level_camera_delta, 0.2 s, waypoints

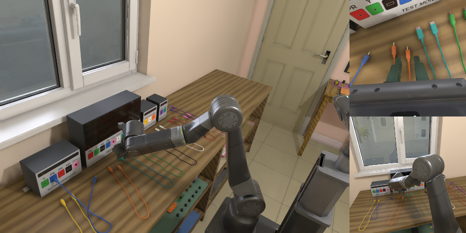R -159 766 858, -28 91 32, 75 0 66, 24. Base. Camera 851, 6 52 85, 99 -11 0

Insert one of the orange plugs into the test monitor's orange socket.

R501504498500500500500 B500500500
